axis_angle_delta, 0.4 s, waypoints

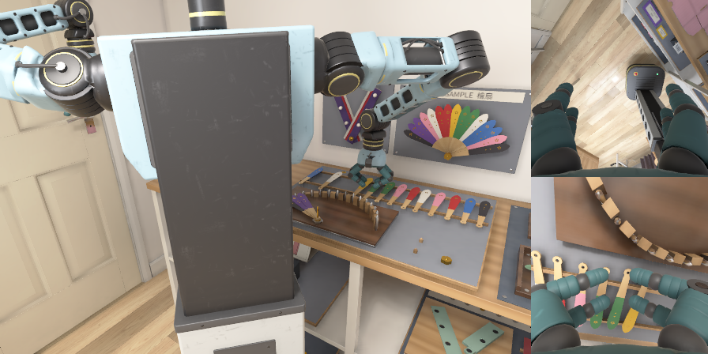R 331 -455 851, 0 0 -100, 53 85 0, 21, tips 19 -19 110, 19 18 109, -19 19 109, -19 -19 109. L 362 306 1165, 0 0 -100, 0 -100 0, 112, tips 19 66 131, 19 -66 131, -19 -66 131, -19 66 131. Base. Camera -574 8 1322, 91 -13 -40, -16 -99 -5

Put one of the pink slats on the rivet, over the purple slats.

right position: 1.1 -9.5 -3.1; rotation: -0.04 -0.01 -1.00 13.6; gripper: 2.1; thumb: 0.0 0.1 0.0; index: 0.0 0.0 0.0; middle: 0.0 0.0 0.0; ring: 0.0 0.0 0.0
left position: 0.0 0.0 0.0
base: 0.0 0.0 0.0
